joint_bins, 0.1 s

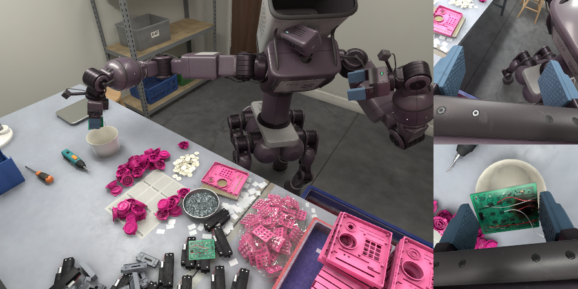R joints -20 69 77 77 -111 91 40, 364 -879 170, 6 -29 -96, -98 -20 0, 77. L joints 95 38 -5 118 -60 89 -14, 567 41 358, -45 -82 -37, -89 45 9, 94. Torso joints 56. Camera 1319 -506 806, -75 9 -65, 13 99 -1

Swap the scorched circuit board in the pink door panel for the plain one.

129 129 126 126 130 130 127 179 128 128 128 128 128 128 128 255 128
